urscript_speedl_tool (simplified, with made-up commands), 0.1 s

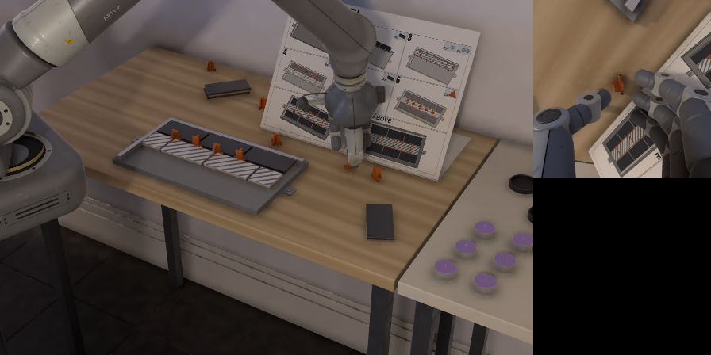R 156 856 1370, 8 97 21, -4 -21 98, 28, tips 0 -27 176, 30 24 178, 0 24 178, -30 24 178. Base. Camera 906, -1 56 83, 100 2 0

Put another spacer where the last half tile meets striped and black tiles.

speedl(in_tool([0.010, -0.010, 0.039, 0.00, 0.00, 0.00]), a=5)
rq_move(224)
set_thumb([0.000, 0.056, 0.000])
set_index([0.000, -0.051, 0.000])
set_middle([0.000, -0.031, -0.005])
set_ring([0.000, -0.052, 0.000])
set_base([0.000, 0.000, 0.00])
